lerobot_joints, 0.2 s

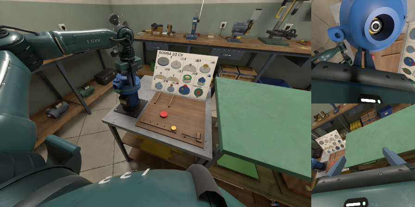R joints 104 120 -36 111 -63 93 10, 214 -502 483, 86 4 -50, -3 -99 -14, 110. L joints 114 52 -109 90 -75 90 100, 497 300 212, 0 -1 -100, 90 -44 0, 9. Torso joints 322. Base. Head 20 42. Camera 107 29 496, 69 26 -68, 35 -94 0
{"right_j1.pos": 104.0, "right_j2.pos": 120.4, "right_j3.pos": -36.4, "right_j4.pos": 111.3, "right_j5.pos": -63.4, "right_j6.pos": 92.8, "right_j7.pos": 10.2, "right_grip.pos": 100, "left_j1.pos": 113.6, "left_j2.pos": 51.7, "left_j3.pos": -108.8, "left_j4.pos": 89.8, "left_j5.pos": -75.3, "left_j6.pos": 90.0, "left_j7.pos": 99.9, "left_grip.pos": 8, "t1.pos": 321.7, "forward.pos": 0.0, "left.pos": 0.0, "turn_left.pos": 0.0, "pan.pos": 20.3, "tilt.pos": 42.5}

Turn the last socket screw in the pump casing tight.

{"right_j1.pos": 104.0, "right_j2.pos": 120.4, "right_j3.pos": -36.4, "right_j4.pos": 111.3, "right_j5.pos": -63.4, "right_j6.pos": 92.8, "right_j7.pos": 10.2, "right_grip.pos": 100, "left_j1.pos": 111.7, "left_j2.pos": 52.8, "left_j3.pos": -105.8, "left_j4.pos": 90.3, "left_j5.pos": -76.3, "left_j6.pos": 91.4, "left_j7.pos": 70.6, "left_grip.pos": 0, "t1.pos": 321.8, "forward.pos": 0.0, "left.pos": 0.2, "turn_left.pos": 0.0, "pan.pos": 20.2, "tilt.pos": 42.4}
